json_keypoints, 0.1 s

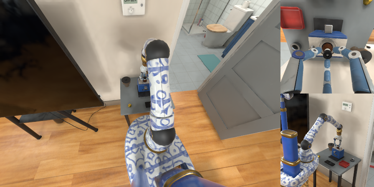R 564 -123 839, 0 0 -100, 63 78 0, 37, tips 0 -26 146, 23 13 147, -23 13 146. Base. Camera 7 127 1477, 53 -19 -83, -34 -94 0
{"arm": {"points": [564.3, -122.9, 959.5, 546.2, -144.6, 839.5, 582.0, -100.8, 839.5], "thumb": [0.0, -26.1, 146.3], "index": [22.9, 13.0, 146.5], "middle": [-22.9, 13.2, 146.2]}, "base": [0.0, 0.0, 0.000]}

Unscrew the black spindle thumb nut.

{"arm": {"points": [564.2, -123.0, 960.3, 537.9, -133.8, 840.3, 590.2, -111.8, 840.3], "thumb": [0.0, -25.6, 146.5], "index": [22.7, 13.0, 146.6], "middle": [-23.4, 13.5, 146.1]}, "base": [-0.1, 0.0, 0.000]}
